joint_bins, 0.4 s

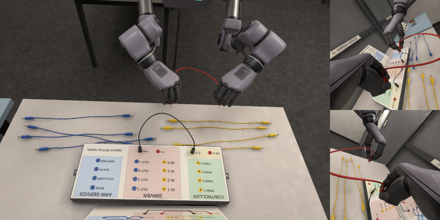R joints 63 -7 72 32 -95 -31, 703 -83 253, 13 21 -97, 61 76 25, 4, tips 15 34 125, 21 55 125, 5 52 125, -11 48 121, -29 50 109. L joints 62 -7 72 32 -95 -31, 702 83 253, 14 -21 -97, -61 75 -25, 5, tips 16 -35 124, 21 -56 125, 5 -54 126, -11 -50 121, -29 -51 110. Torso joints 354. Base. Camera 1210 -128 839, -61 3 -79, -1 100 4

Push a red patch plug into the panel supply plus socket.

126 127 131 128 127 129 0 128 128 128 128 128 128 128 128 128 128 128 128 128 128 128 126 128 131 128 126 129 0 128 128 128 128 128 128 128 128 128 128 128 128 128 128 128 128 203 104 128
